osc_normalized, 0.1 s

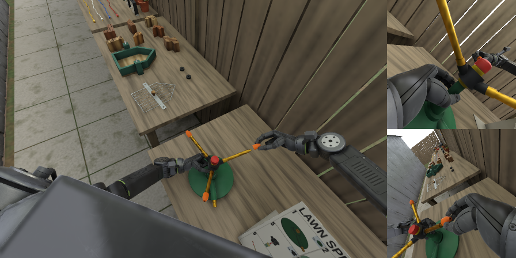R 479 -101 218, -50 75 -43, 86 39 -31, 10, tips 12 28 104, 20 51 105, 5 49 105, -8 36 47, -18 35 43. L 390 38 99, -19 -98 -4, -98 20 -1, 16, tips 13 -25 104, 19 -53 105, 5 -54 105, -9 -36 47, -18 -35 43. Base. Camera 121 22 770, 52 19 -83, 33 -94 0

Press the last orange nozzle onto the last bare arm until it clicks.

[0.000, 0.000, 0.000, 0.000, 0.000, 0.000, 1.00, 0.000, 0.000, 0.000, 0.000, 0.000, 0.000, 0.000, 0.000, 0.000, 0.000, 0.000, 0.000, 0.000, 0.000, 0.000, 0.000, 0.000, 0.000, 0.000, 0.000, 0.000, 0.99, 0.000, 0.000, 0.000, 0.000, 0.000, 0.000, 0.000, 0.000, 0.000, 0.000, 0.000, 0.000, 0.000, 0.000, 0.000, 0.000, 0.000, 0.000]
